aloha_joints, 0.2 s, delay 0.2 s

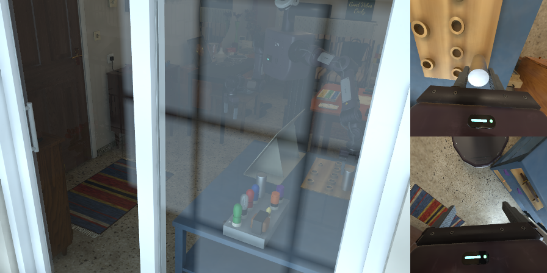R joints -2 2 -32 113 2 -110 30, 373 -43 126, 0 0 -100, 0 100 0, 110. L joints 29 93 -84 53 -42 32 106, 176 764 91, 0 0 -100, -66 75 0, 43. Torso joints 833. Base. Camera 1483 1922 961, -40 -82 -40, -91 42 3
[0.498, 1.628, -1.460, 0.926, -0.738, 0.559, 1.843, 0.40, -0.037, 0.037, -0.552, 1.965, 0.038, -1.915, 0.517, 1.00, 0.833, 0.000, 0.000, 0.000]

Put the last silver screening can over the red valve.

[0.501, 1.637, -1.449, 0.928, -0.761, 0.560, 1.829, 0.30, -0.037, 0.037, -0.552, 1.966, 0.038, -1.915, 0.517, 1.00, 0.833, 0.000, 0.000, 0.000]
